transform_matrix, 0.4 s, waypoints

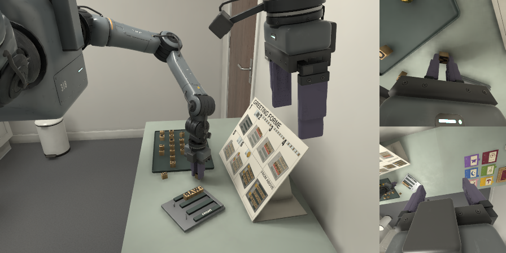R 512 -358 532, 15 -1 -99, -1 -100 1, 94. L 417 199 25, 0 0 -100, 72 -69 0, 21. Base. Camera 348 -714 697, 4 89 -45, 100 -6 -2
right matrix: 0.989 -0.009 0.147 0.512 -0.007 -1.000 -0.013 -0.358 0.147 0.012 -0.989 0.532; gripper: 0.094
left matrix: 0.690 0.724 -0.001 0.417 0.724 -0.690 0.000 0.199 -0.001 0.000 -1.000 0.025; gripper: 0.021
base: 0.000 0.000 0.000

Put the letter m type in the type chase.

right matrix: 0.989 -0.009 0.147 0.512 -0.007 -1.000 -0.013 -0.359 0.147 0.012 -0.989 0.533
left matrix: 0.698 0.716 0.001 0.414 0.716 -0.698 0.001 0.193 0.001 0.001 -1.000 0.058; gripper: 0.012
